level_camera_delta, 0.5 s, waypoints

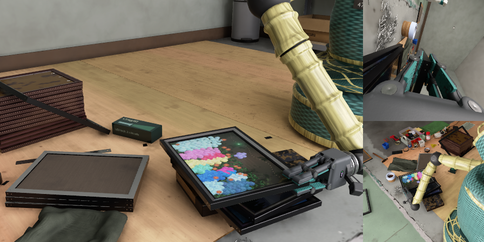R 255 438 719, -87 0 -49, 1 -100 -1, 15. Camera 593, 0 38 93, 100 0 0

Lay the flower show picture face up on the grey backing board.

R340469607505434502485
